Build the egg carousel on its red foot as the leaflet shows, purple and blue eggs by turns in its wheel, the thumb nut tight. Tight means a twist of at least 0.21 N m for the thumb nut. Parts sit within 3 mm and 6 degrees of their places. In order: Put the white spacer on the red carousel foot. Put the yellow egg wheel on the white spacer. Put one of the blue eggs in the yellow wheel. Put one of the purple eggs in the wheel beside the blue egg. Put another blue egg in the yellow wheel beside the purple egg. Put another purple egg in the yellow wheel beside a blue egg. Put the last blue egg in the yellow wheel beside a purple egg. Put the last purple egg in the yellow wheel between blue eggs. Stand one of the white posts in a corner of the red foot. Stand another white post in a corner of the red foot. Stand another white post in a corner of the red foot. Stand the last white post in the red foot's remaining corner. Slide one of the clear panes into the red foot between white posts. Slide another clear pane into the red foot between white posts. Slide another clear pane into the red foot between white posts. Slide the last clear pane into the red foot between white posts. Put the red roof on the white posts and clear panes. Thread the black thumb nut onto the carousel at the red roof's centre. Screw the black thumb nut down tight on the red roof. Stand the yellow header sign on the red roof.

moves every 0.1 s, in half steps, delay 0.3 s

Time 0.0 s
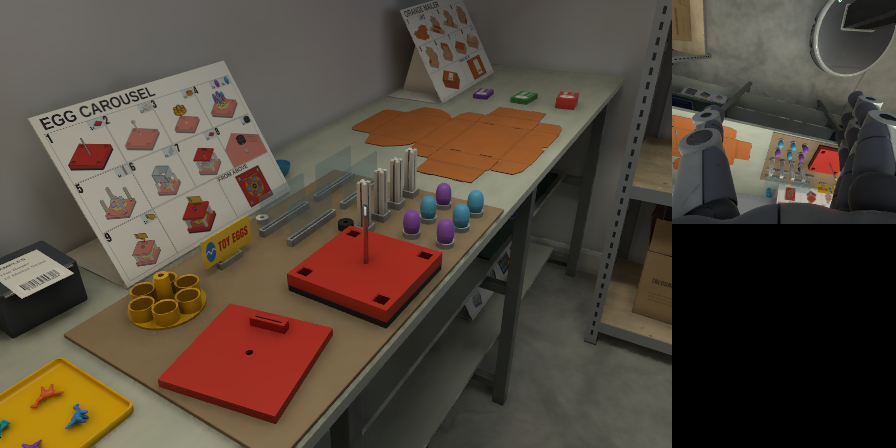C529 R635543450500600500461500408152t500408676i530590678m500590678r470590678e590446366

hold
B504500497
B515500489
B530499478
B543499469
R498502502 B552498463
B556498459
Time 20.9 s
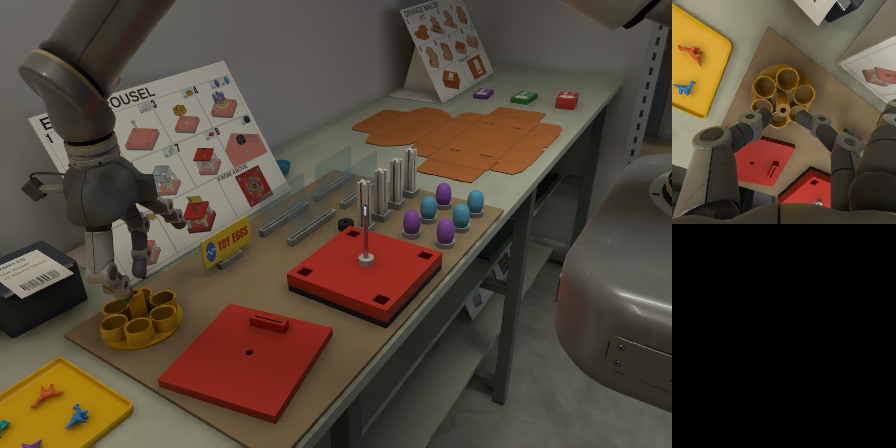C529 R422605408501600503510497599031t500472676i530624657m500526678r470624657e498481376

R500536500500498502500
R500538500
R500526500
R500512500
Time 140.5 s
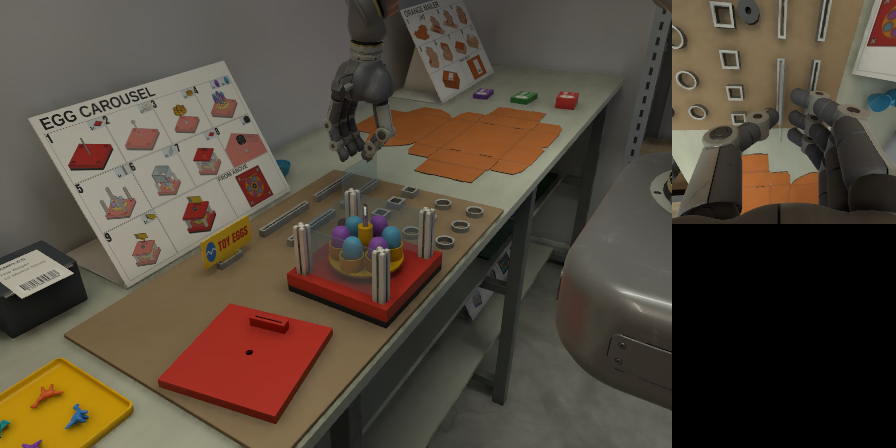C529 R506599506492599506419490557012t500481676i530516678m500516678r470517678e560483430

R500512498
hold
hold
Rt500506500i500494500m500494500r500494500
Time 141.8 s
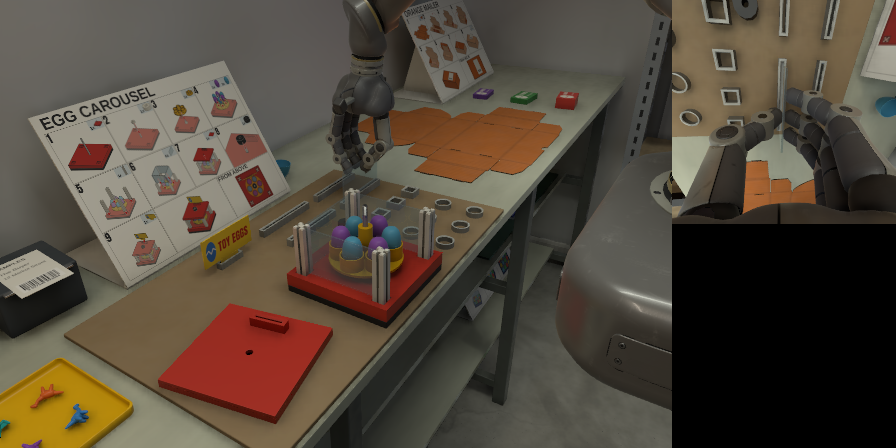C529 R506606506492599506419490557000t500487677i530510679m500510679r470510679e559486432

R506410462i500492497r500492497
R510418441
R511432425
R513444413e527428442
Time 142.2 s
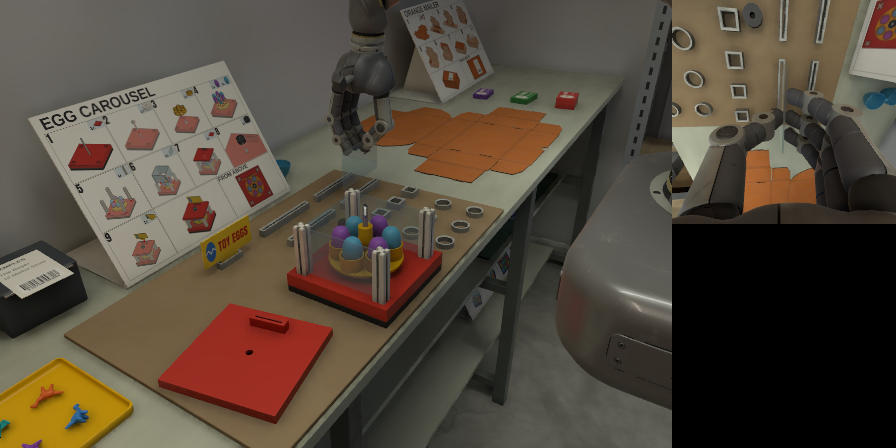C529 R506593504491599506419489557000t500489676i530510678m500510678r470510678e561477427

R512456407
R514466403
R516474399
R516478397
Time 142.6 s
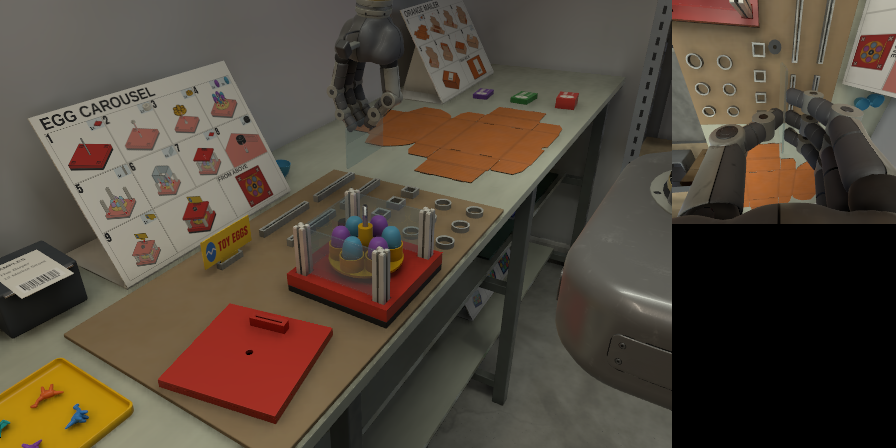C529 R509577489491599507419489557000t500489676i530509678m500510678r470510678e566460415

R516482397
R514484399
R514482399
R516482397
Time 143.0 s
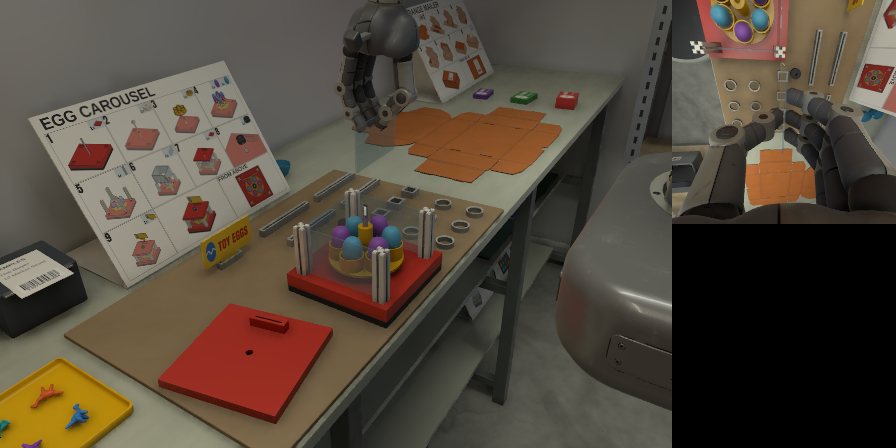C529 R512571467491599507419489557000t500489676i530509678m500510678r470510678e570446399

R516486397
R514494397
R512510407
R511532425
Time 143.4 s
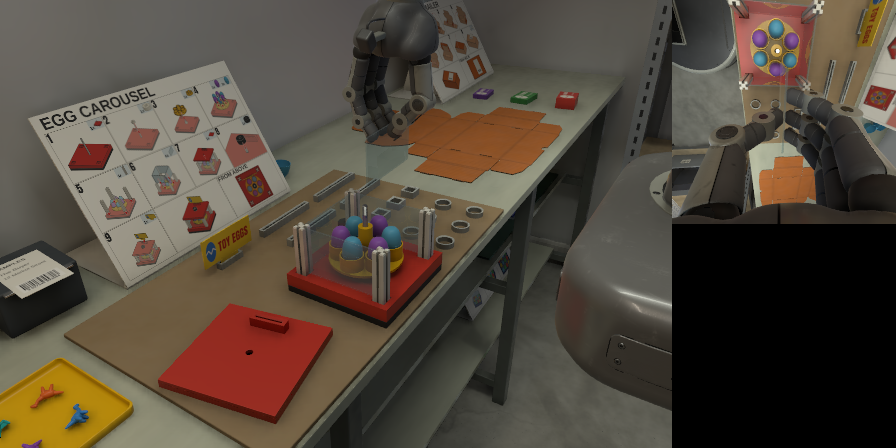C529 R515567444491599507419489557000t500489676i530509678m500510678r470510678e572437381

R507544449
R503542476
R502528492
hold
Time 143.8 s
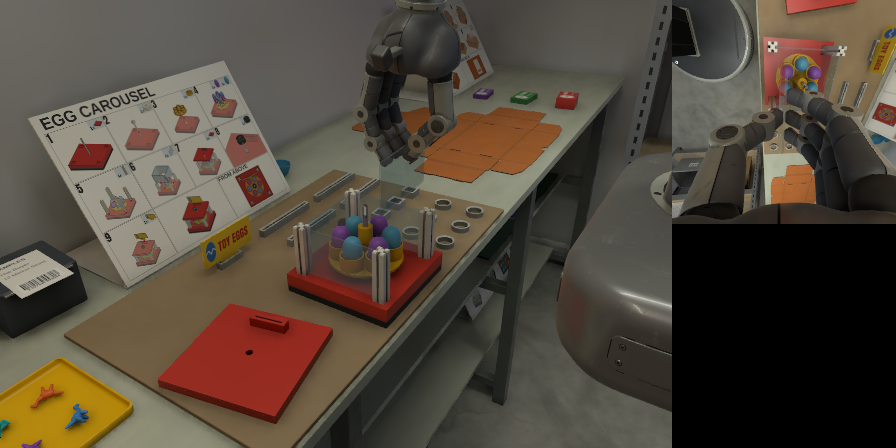C529 R518569424492599507419489557000t500489676i530509678m500510678r470510678e572432367

hold
hold
hold
hold
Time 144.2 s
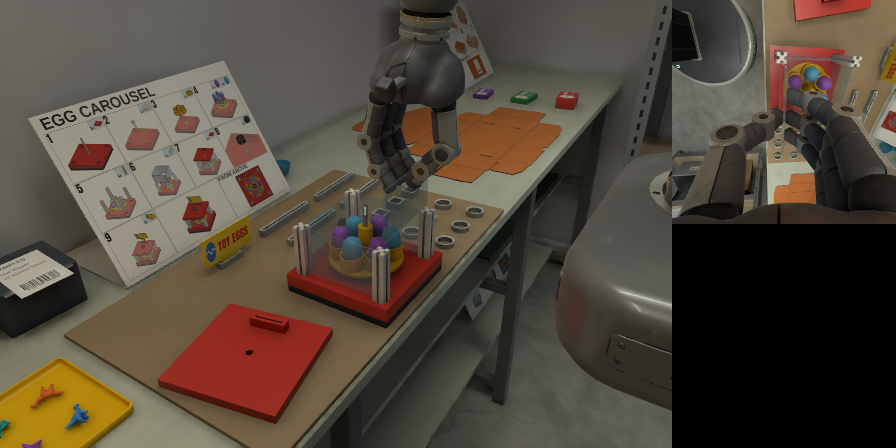C529 R519576421492599506419490557000t500489676i530509678m500510678r470510678e571433370

R500510500500502500500
R498520500
R498530500
R500536500
R502548500
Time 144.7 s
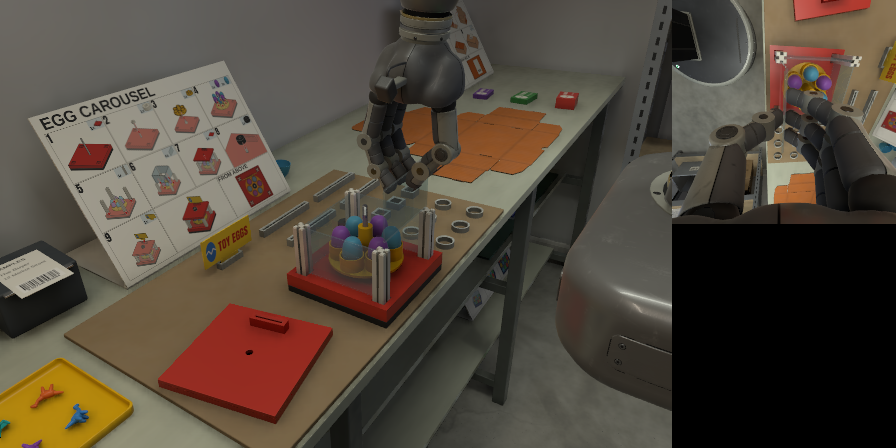C529 R519576421492599506419490558000t500489676i530509678m500510678r470510678e571433371

R500558500
R500560500e479526553
R500552498
R502538498
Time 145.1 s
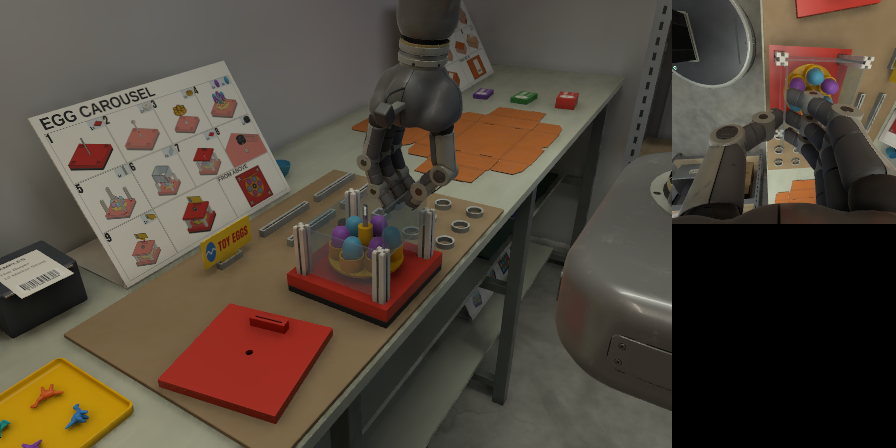C529 R519585421492600506419490558000t500489676i530509678m500510678r470510678e568436379

R500524500
R500512500
hold
hold
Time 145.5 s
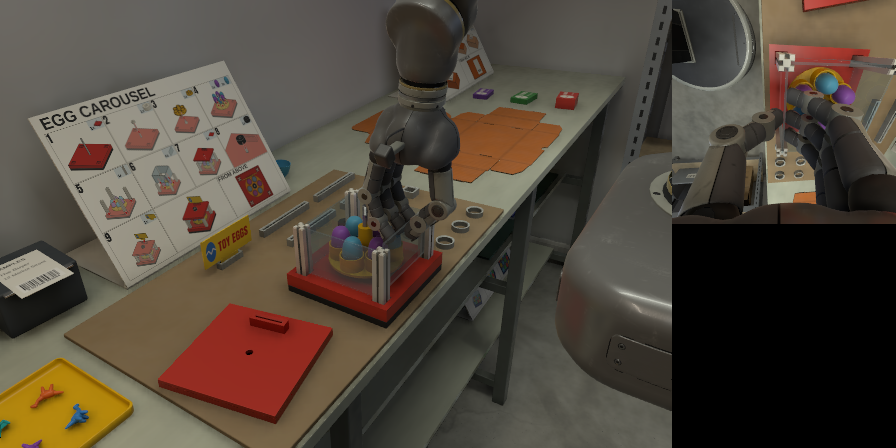C529 R519596421492600505419490558000t500489676i530509678m500510678r470510678e563441389

Rt500510496i500494498m500495499r500494498
Rt500503498i500498499m500498499r500498499
Rt500499500i500501500m500501500r500501500
Rt500498500i500502500m500502500r500502500
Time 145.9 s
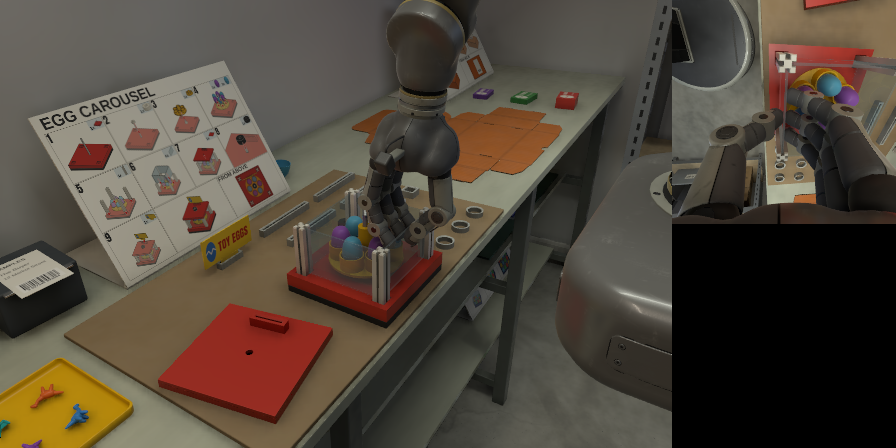C529 R519598421492599506419490558000t500488676i530509678m500510678r470510678e562442390

Rt500497500i500503500m500504500r500503500
Rt500496500i500504500m500504500r500504500
Rt500495500i500505500m500504500r500504500
hold
Rt500498500r500502500
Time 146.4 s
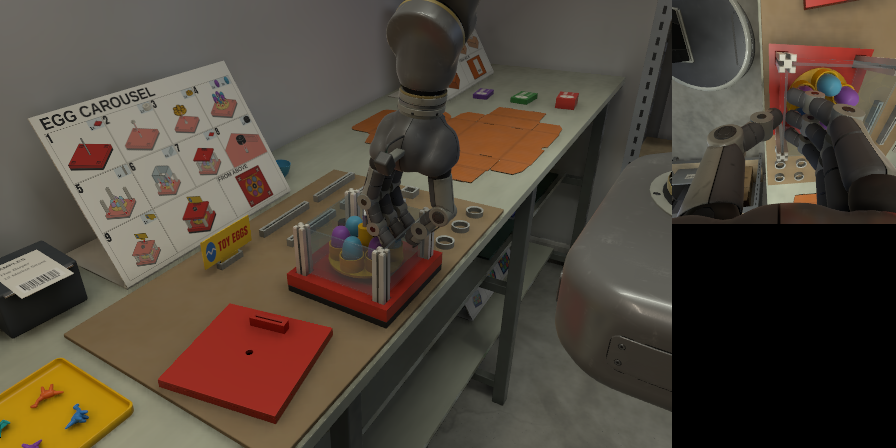C529 R519598421492599506419490558003t500486676i530512678m500512678r470512678e562442390

Rm500501500
R500496500
R500476500
R500456500
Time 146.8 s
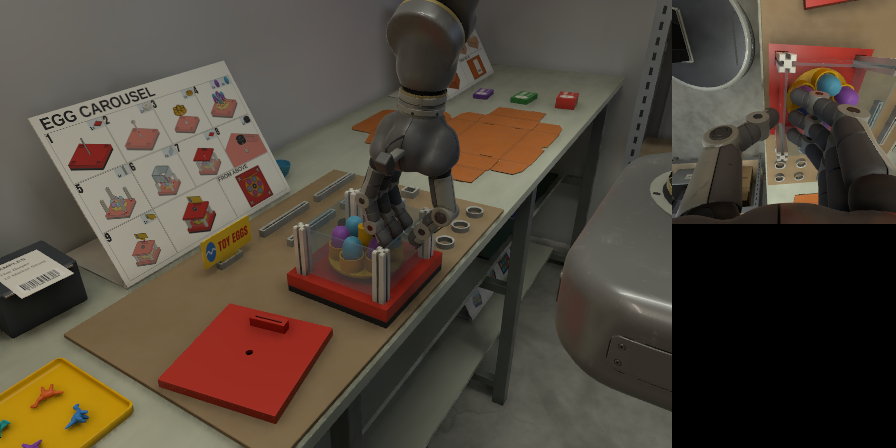C529 R519598421492599506419490558011t500481676i530516678m500516678r470516678e562442390

R502454498
R500464500
R500480502
hold
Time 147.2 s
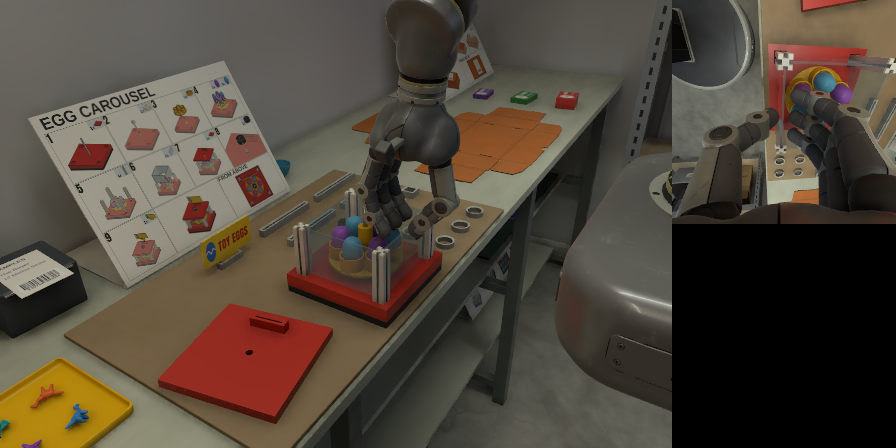C529 R519593421492599506419490558012t500481676i530517678m500516678r470516678e565439386

hold
hold
hold
R481486487500512500500t500496500i500504500m500504500r500504500
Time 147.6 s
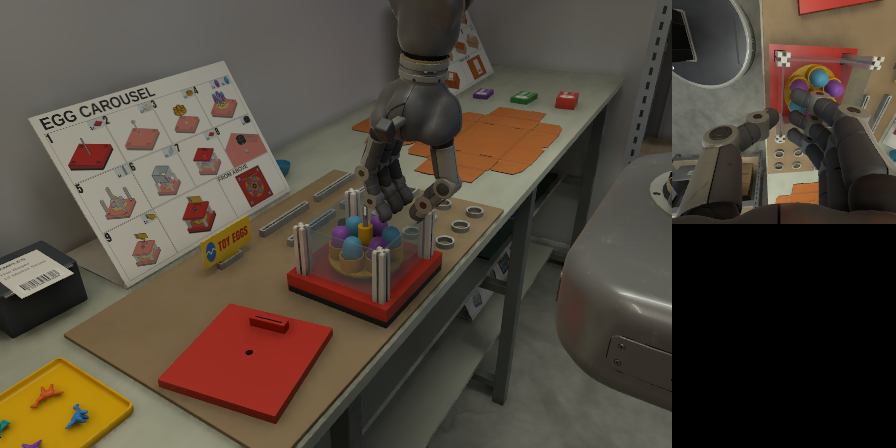C529 R519588421492599506419490558012t500481676i530517678m500516678r470516678e568437381

R460474474498524498500t500488500i500512500m500512500r500512500
R442486462498534498500t500480500i500518500m500519500r500518500
R429506456498540498500t500475500i500520500m500524500r500520500
R423514453498542500500t500472499i500523500m500527500r500523500
R421516449500546500500t500471499i500527500m500527500r500527500
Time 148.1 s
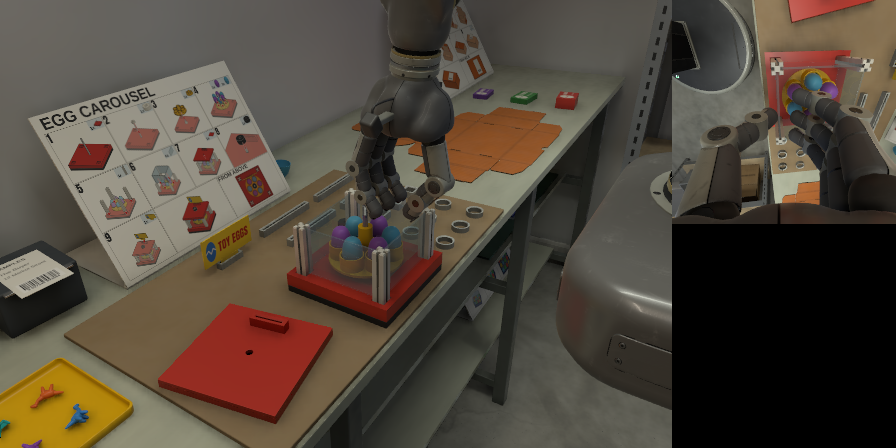C529 R515585418493600506425491565020t500478676i530521678m500521678r470521678e566436378

R421516447500550500500t500471500i500531500m500528500r500531500
R419518447500554500500t500474500i500529500m500526500r500531500
R414520445500558500500t500471499i500529499m500527499r500524500e427524492
R410526441500560500500t500481501i500517500m500517500r500519499
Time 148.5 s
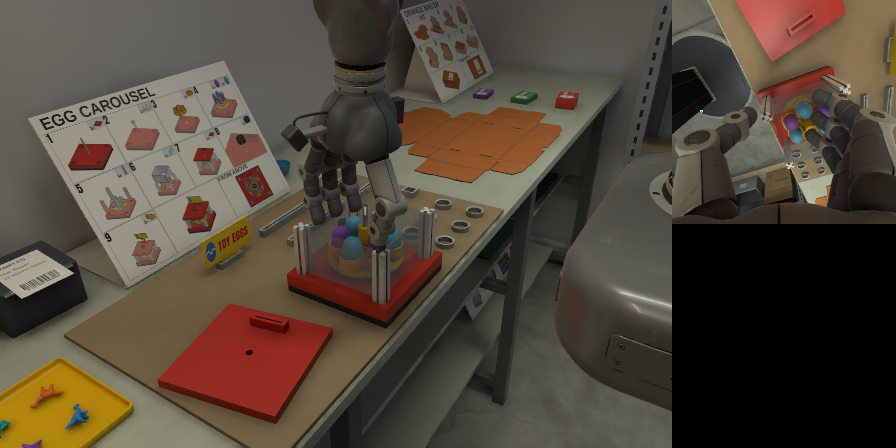C529 R498587408496600507450492586081t500448676i530548679m500551678r470548679e554438377

R410540441500560500500t500488500i500509500r500512499
R412554443502560500500i500505500m500505500
R431568454504554502500t500495499
R452574469504544502500t500496499i500502499r500501500
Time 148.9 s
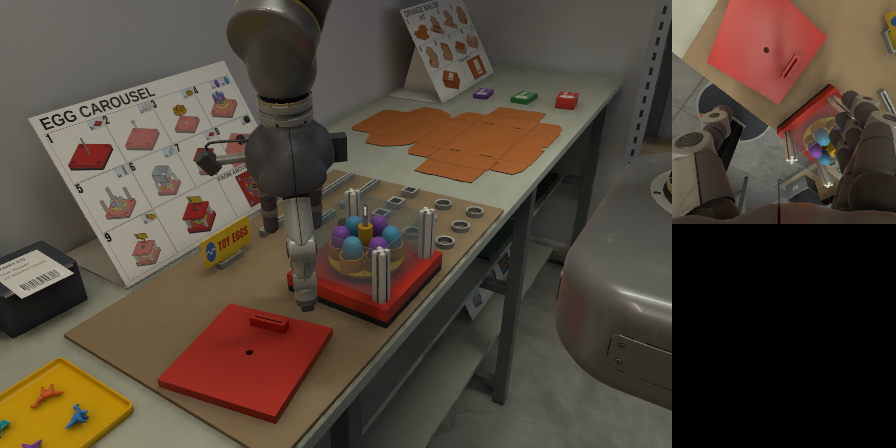C529 R480592396500600508491492599146t500415677i530585679m500585678r470583679e537444375

R475562486502530502500
R492544495500518502500
R500522500
hold
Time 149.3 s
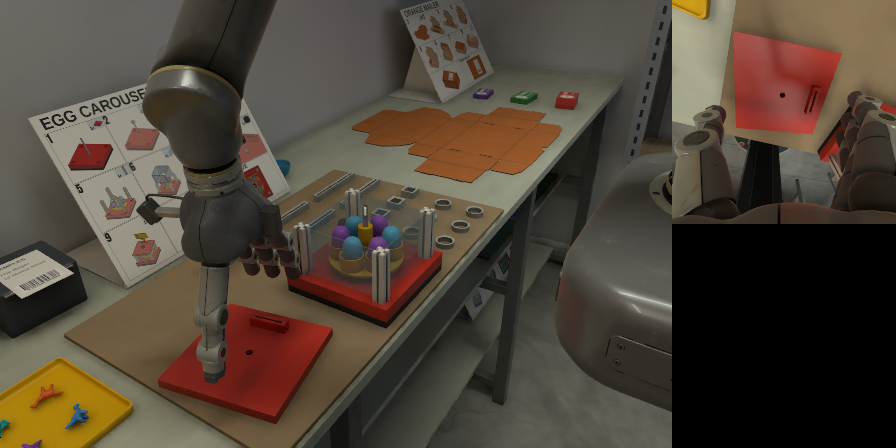C529 R464606385504600509532490594152t500409676i530589678m500590678r470589678e516456370

R500500500500500502500
hold
hold
R502516500
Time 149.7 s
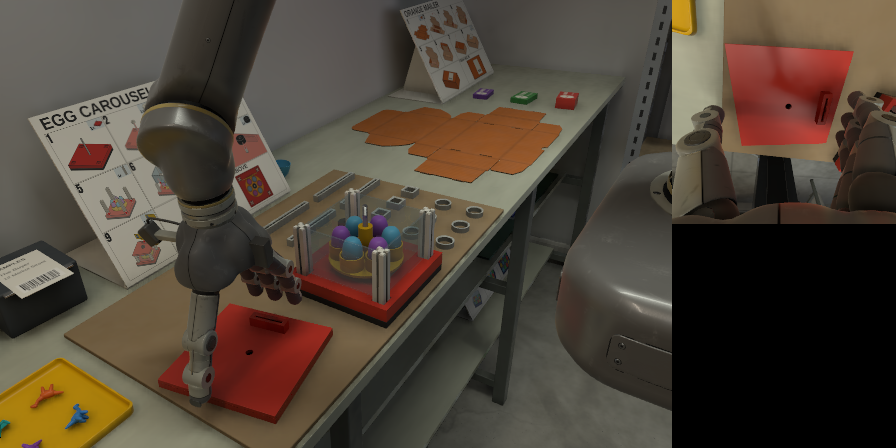C529 R463612385504600508539491592152t500408676i530589678m500590678r470590678e512460369

R502534500
R500536502
R500526502
R502512500
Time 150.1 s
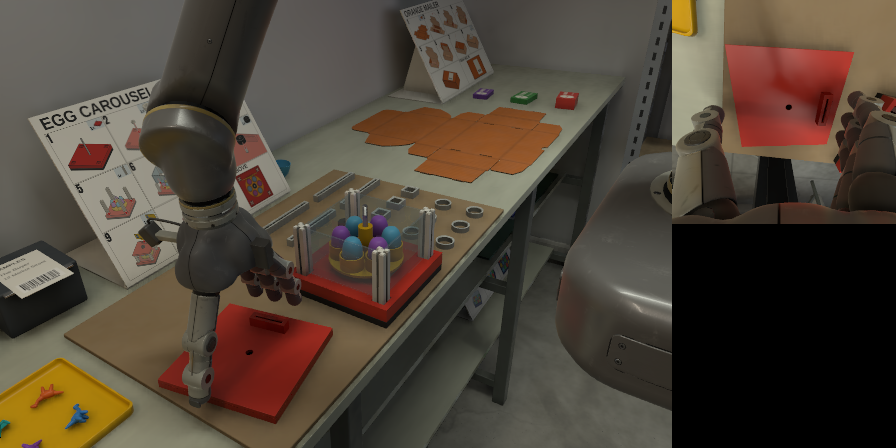C529 R463614385504600508539491591152t500408676i530590678m500590678r470590678e511461369

hold
Rt500501500
R500502500
Rt500505500i500495500m500496500r500495500
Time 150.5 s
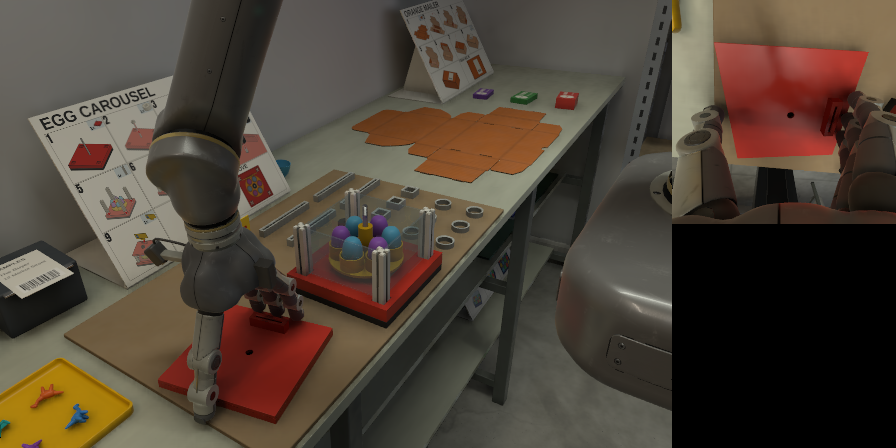C529 R463619385504600508539491591152t500408676i530590678m500590678r470590678e508464370

Rt500513500i500487500m500488500r500487500
Ri500488500m500489500r500488500
Rt500507502i500502500m500502500r500502500
Rt500504504i500503501m500504501r500504501
Rt500509505i500500502m500501502r500500502
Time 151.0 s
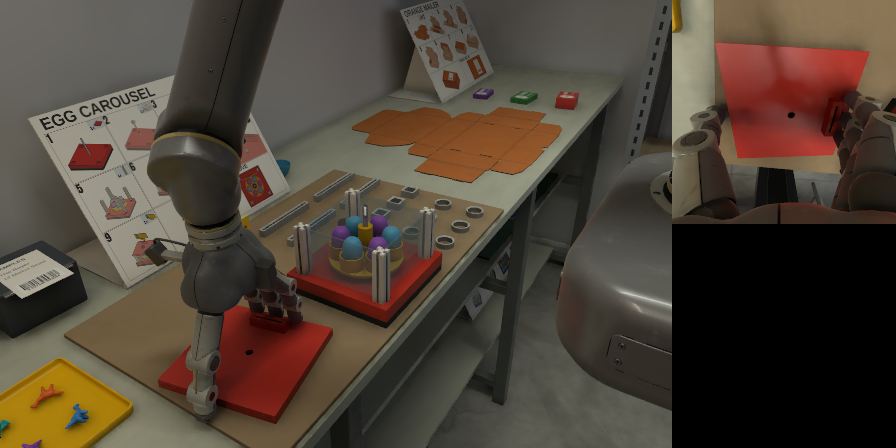C529 R463619385503600508540491591149t500411675i530583678m500584679r470583678e508464370

R502496504t500512505i500495502m500495502r500495502
R502472502500492500500
R502446504500482500500t500512503i500496501m500496501r500496501
R504422506500474500500t500509502i500494501r500495501e555452509
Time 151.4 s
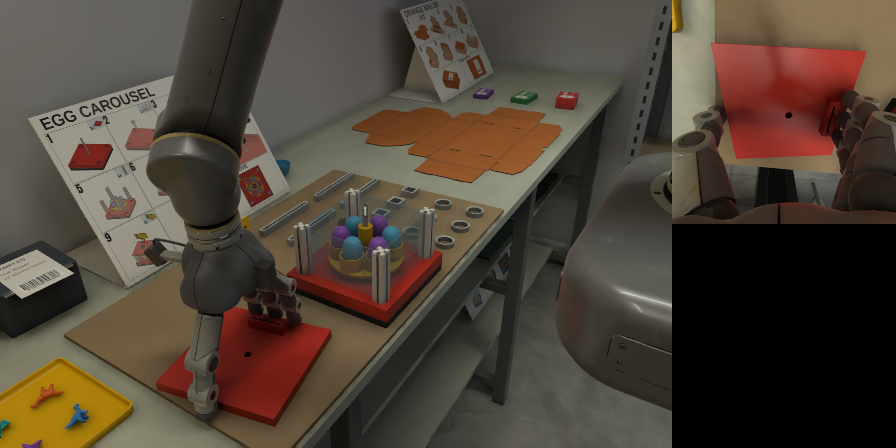C529 R463619384503600508539491591149t500412676i530582679m500584679r470583679e508464370

R511412509500468498500m500496501
R515414517498464498500m500495501
R521420521498462498500t500509502
R528430528498464500500
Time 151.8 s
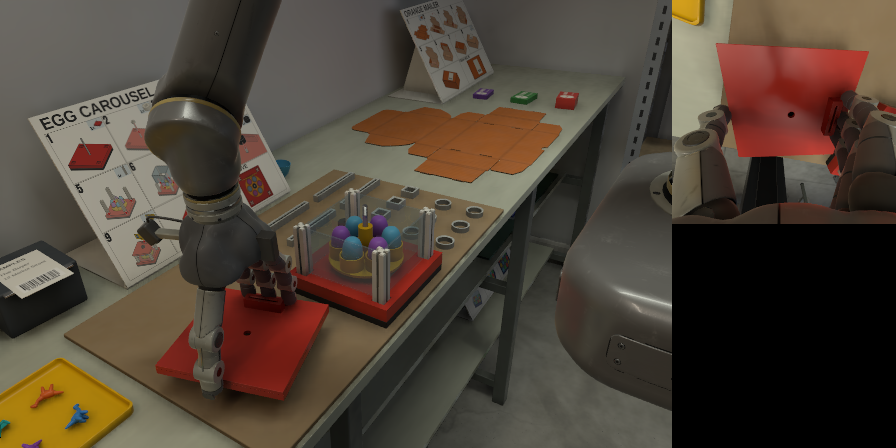C529 R464609385502600508528492596142t500417678i530581679m500582680r470581680e515457371

R532438534498464500500
R539448540498464498500
R543458543500464498500
R545468545500466500500
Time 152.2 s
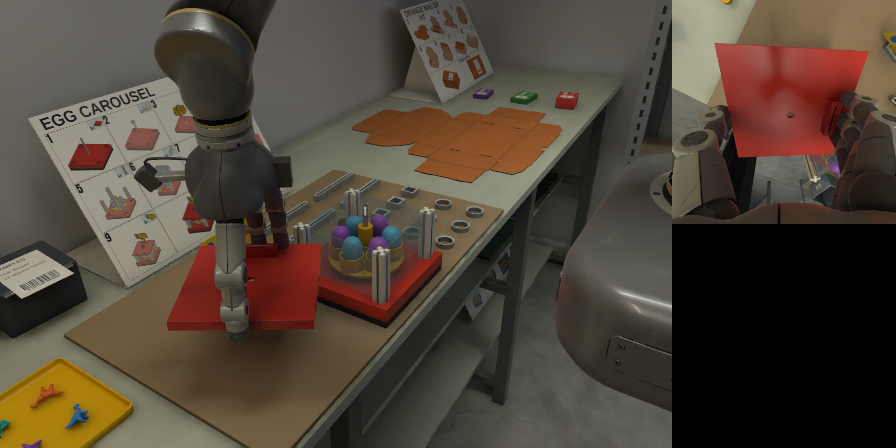C529 R468591390500600508500492600142t500417678i530580679m500581680r470580680e530447373

R549476547498466500500
R551486553500464498500
R551492555500464498500
R551494553500464500500
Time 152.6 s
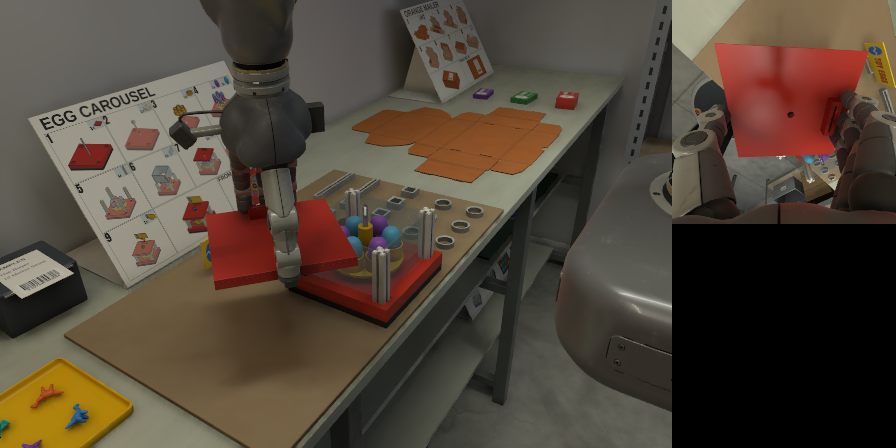C529 R477582399498600507473492596142t500417678i530580679m500581680r470581680e543441374

R555494555500464500500
R558496559502466500500e539496522
R558498561502466500500e540498524
R558502559500468500500e535502522
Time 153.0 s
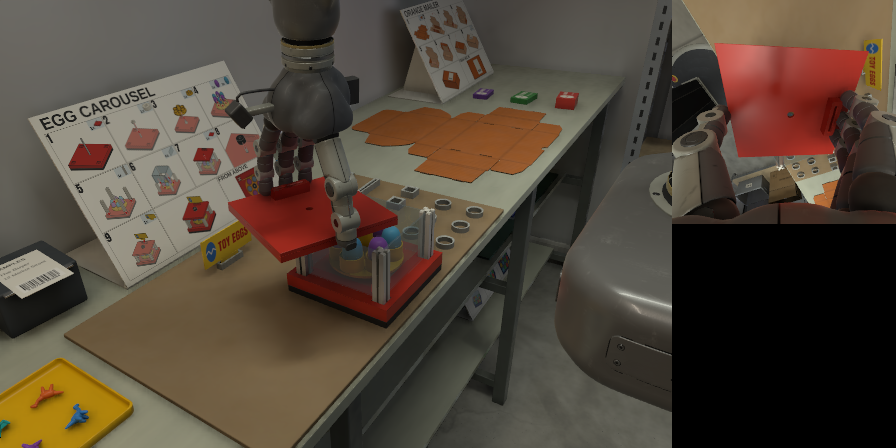C529 R488580411496600506447493584142t500417678i530580679m500581680r470581680e552439377

R553508553500470500500
R539518540502478500500
R519524521502486500500
R506518506
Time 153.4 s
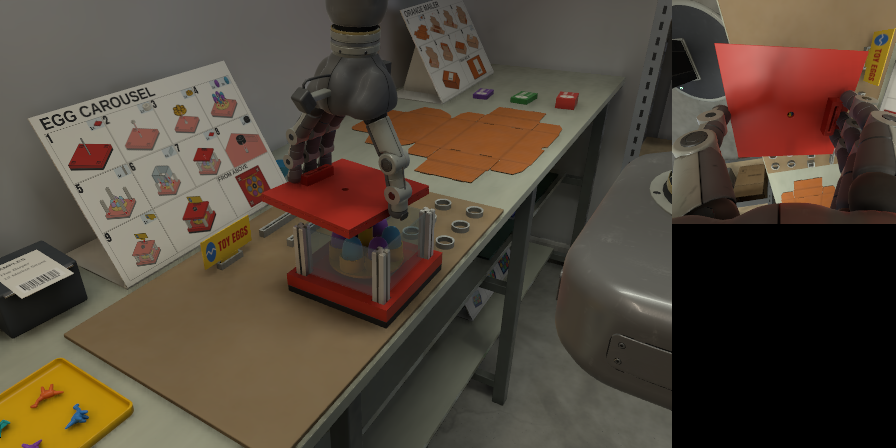C529 R501579424494600505427492568142t500417678i530580679m500581680r470581680e561438382

hold
hold
hold
R502500500
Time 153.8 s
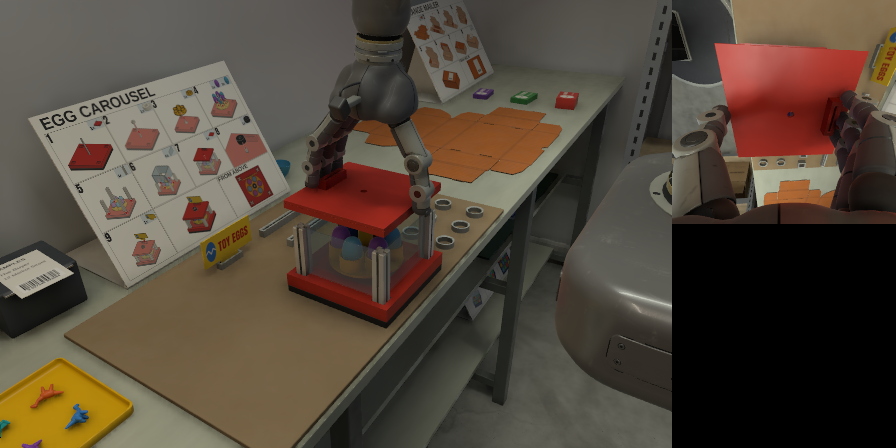C529 R507584429493600505419492558142t500417678i530580679m500581680r470581680e563440386

R502504498
R502512498502500500500
R500520500
R500526500
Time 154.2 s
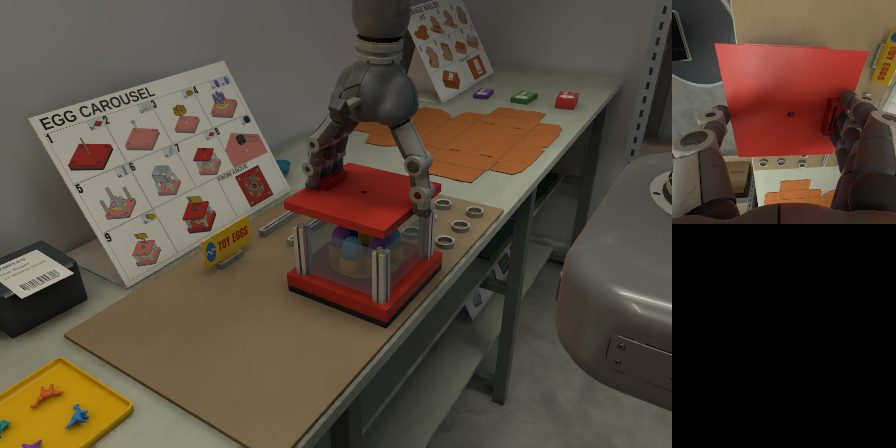C529 R507584429493600505419491558142t500417678i530580679m500581680r470581680e563440386

R500528500
R500528500
R500524498
hold
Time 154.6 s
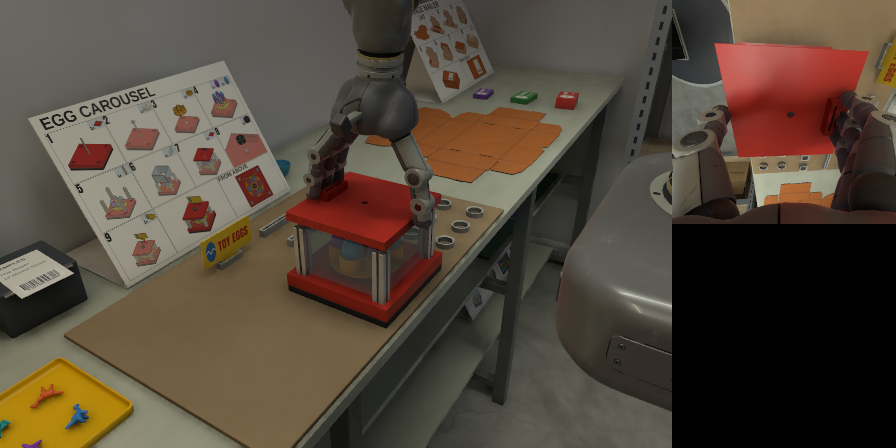C529 R507589429494600506419491558142t500417678i530580679m500581680r470581680e561441388

R500502500500500500500
Ri500493502r500495501
hold
R500500500t500507501i500495501m500496500r500496500
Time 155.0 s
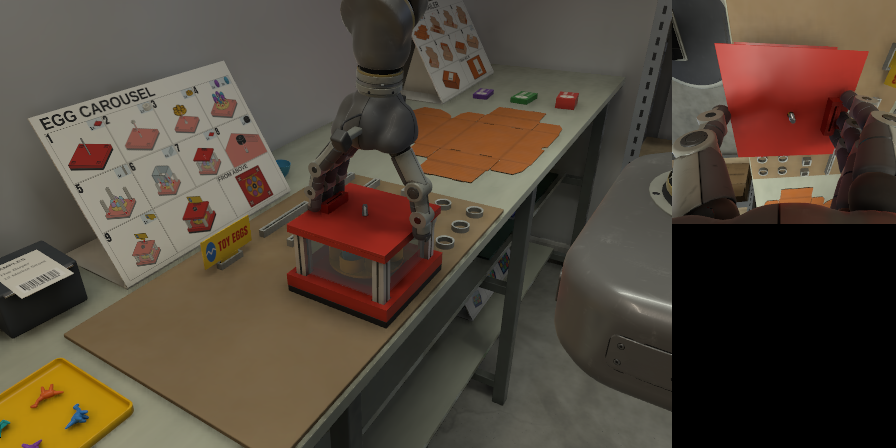C529 R507593429494600506419491558142t500417678i530580679m500581680r470581680e558444392

Rt500503500i500499500m500499500r500499500
Rt500499500i500501500m500501500r500501500
Rt500498501i500502500m500503501r500503501
Rt500497501i500503500
Rt500497500i500504500m500503500r500503500
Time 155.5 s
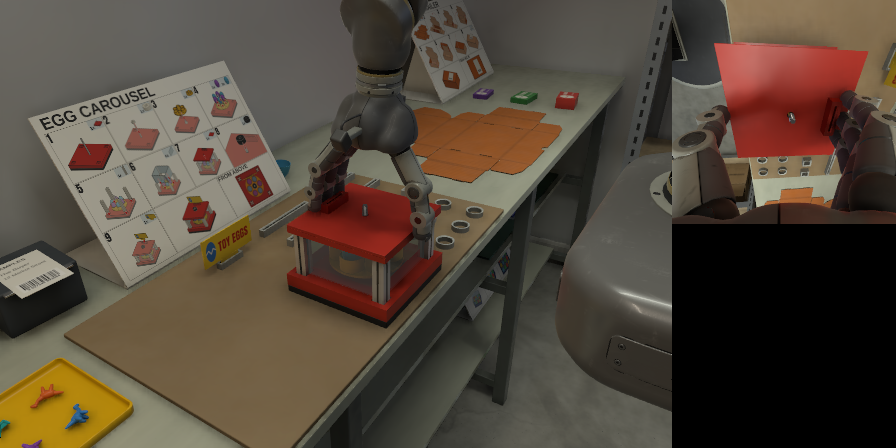C529 R507593429494600506419491558142t500416677i530580679m500581679r470580679e558444392

Rt500496500i500505500r500503500
Rt500497499i500504500m500503499r500504499
R500498500t500498499m500503499r500504499
R500488500t500499499i500501500m500503499
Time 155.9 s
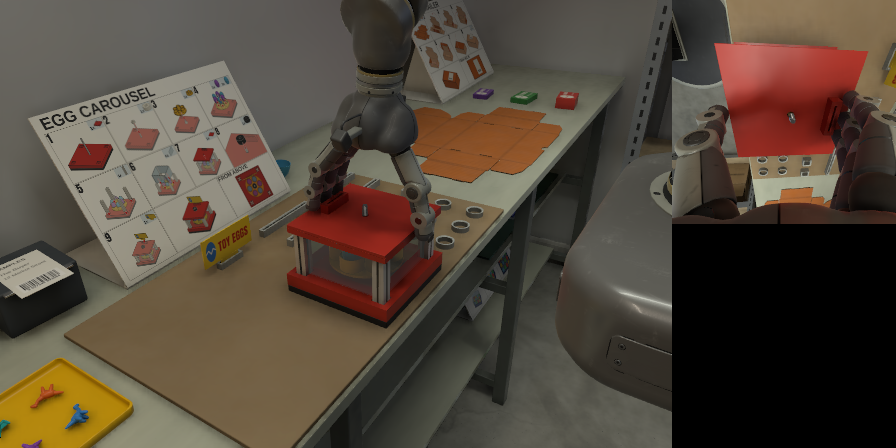C529 R507593429494600506419491558149t500412677i530584679m500585680r470584680e558444392

R500478500i500501499m500502499
R502476500
R502482500
R500490500t500499500
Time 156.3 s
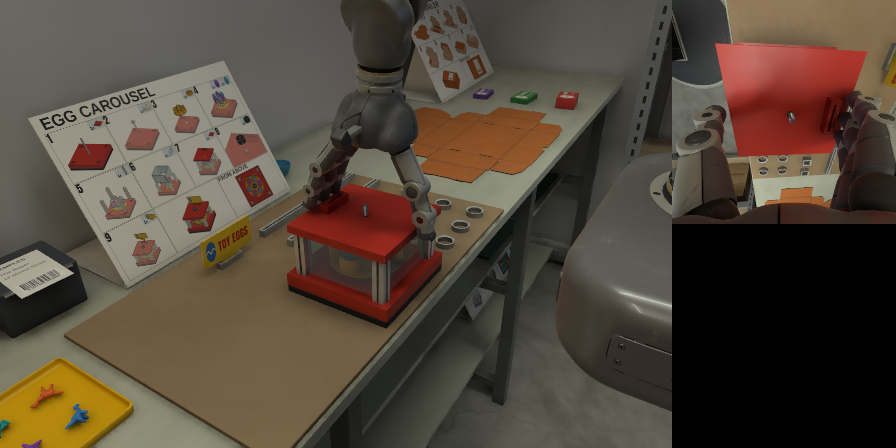C529 R507592429494600506419491558152t500410676i530589679m500588679r470588679e559443391

hold
hold
hold
hold
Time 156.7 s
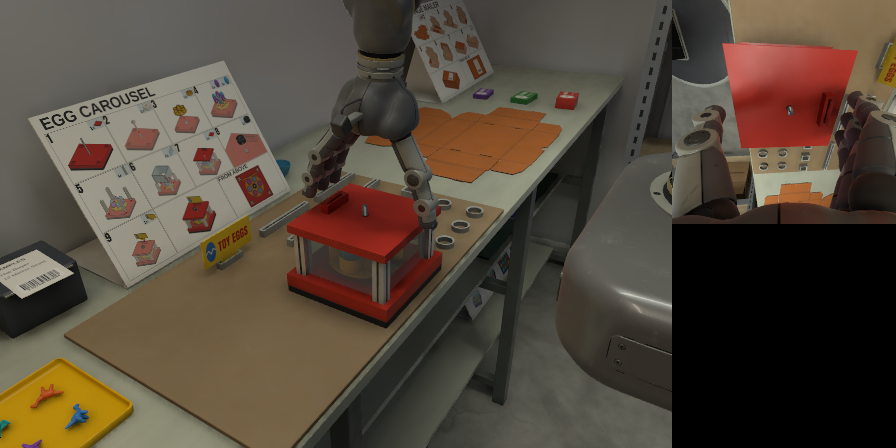C529 R507588429494600506419491558152t500409676i530589678m500589678r470589679e561441388

Rr500501499
Ri500506498m500501500r500507497
Ri500518492r500517492
Rt500499500i500524487r500523488
Ri500519489r500519489
Ri500516489r500519487
Ri500512491r500513490
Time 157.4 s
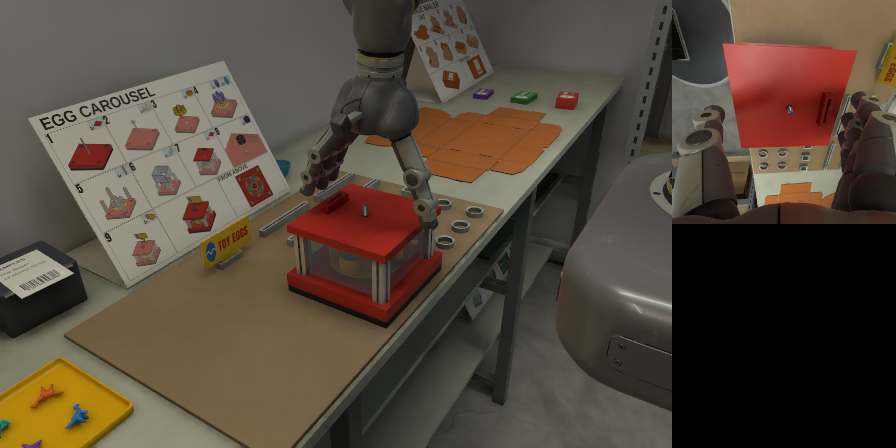C529 R507588429494600506419491558152t500408676i530597675m500590678r470596675e561441388

Ri500509493r500509493
hold
R498498502500498500500t500504500m500496500
R495484518500488498500t500512500m500488500
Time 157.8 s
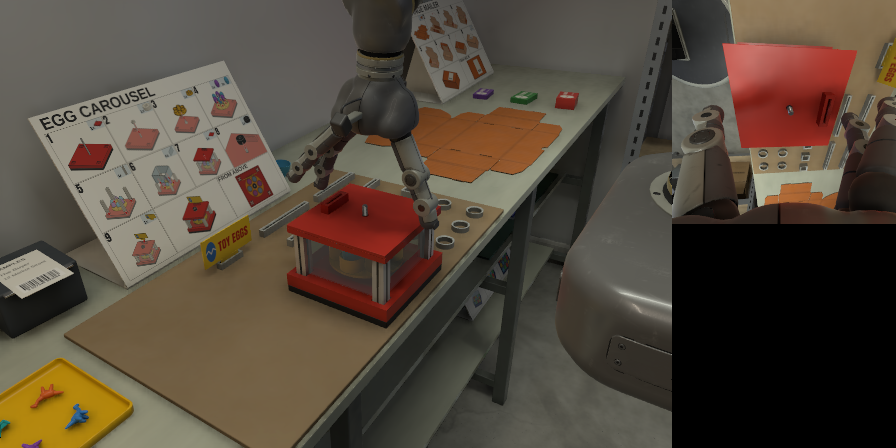C529 R507588429494600506419491558152t500407676i530620661m500590678r470622659e561441388

R492474537500476498500
R491484551500468498500t500509499m500490499
R488500561500464496500t500508499m500490499
R486510563500464496500t500507499m500489499
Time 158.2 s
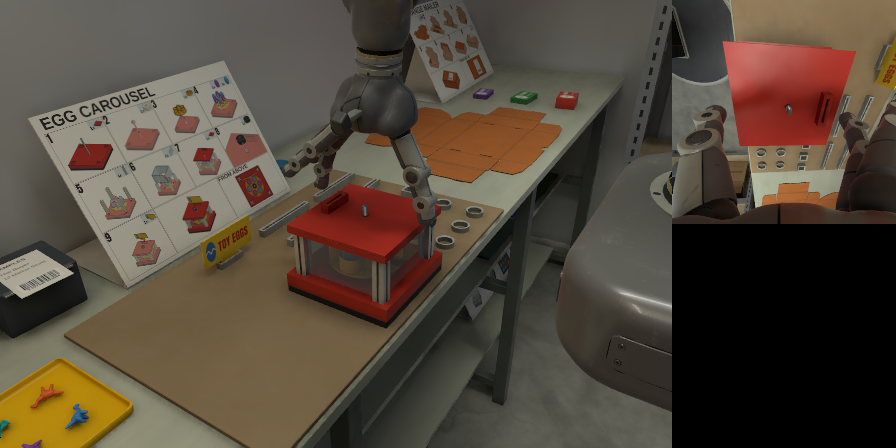C529 R506586430494600506417492555148t500413677i530625657m500584679r470625657e561442389

R486512561500464498500t500507500m500488500
R487510557500464498500t500507499m500487500
R489510555500464498500t500507500m500487501
R489514553500464498500t500508500m500487500
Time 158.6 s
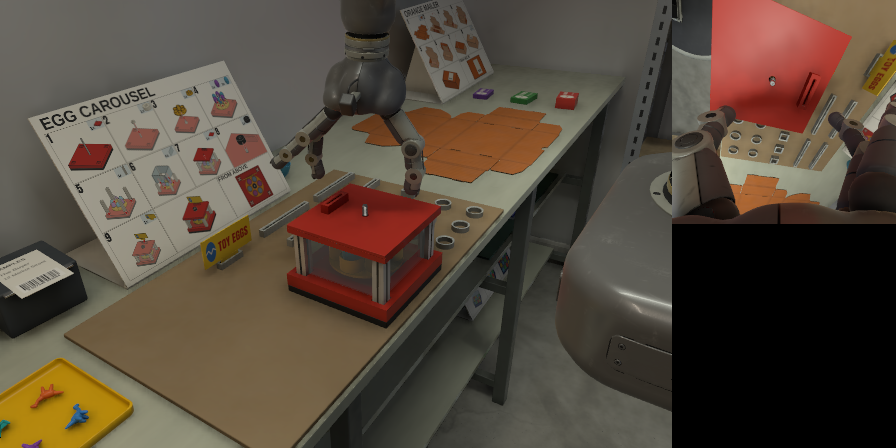C529 R504585443495600504405494531123t500424676i530625657m500570678r470625657e563446397

R489516553502464498500t500509500m500488500
R489522551502464500500t500509500m500488500
R489528547500464500500t500510500m500488500
R493534543500464498500t500510500m500488500
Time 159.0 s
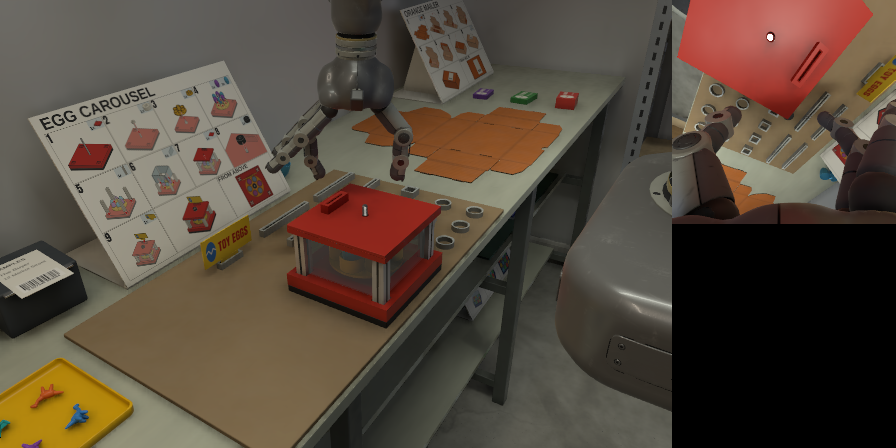C529 R501588455496600502400496503099t500432676i530625657m500554678r470625657e563454408

R492540539500464498500t500510500m500488500
R492548533500466500500t500510500m500494500e499552542
R494554528500464500500t500511500m500495500e498552540
R495562520500464500500t500512500m500496500e494552534
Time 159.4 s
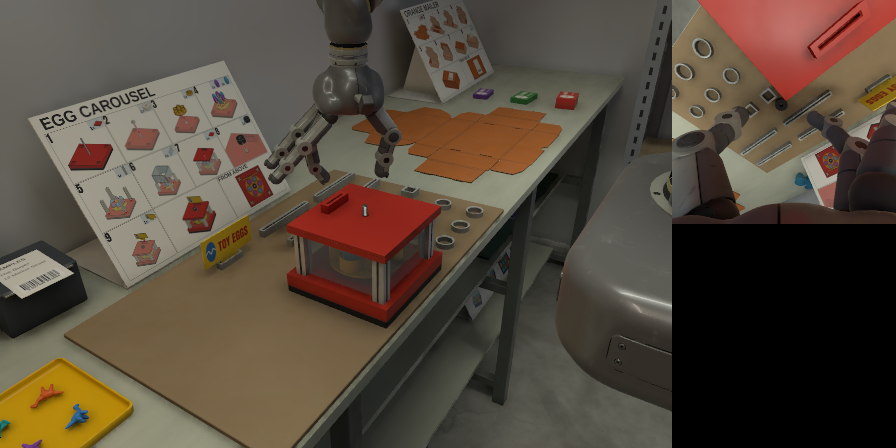C529 R499594466497600500403497475074t500442676i530625657m500540678r470625657e562463417

R495564512500466500500t500512500e492550531
R496556506502472500500t500512500e493542522
R500542504502480500500t500502499m500496499
R500522500t500508498i500497502m500485496r500497503
